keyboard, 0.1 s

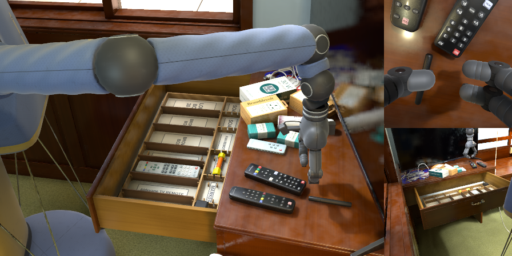R 251 900 971, 2 100 -2, 7 2 100, 28, tips 0 -26 158, 15 25 160, -15 25 160. Base. Camera 1823, -4 61 79, 100 7 0

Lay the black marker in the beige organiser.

> d9 f1 s10 e3 x1
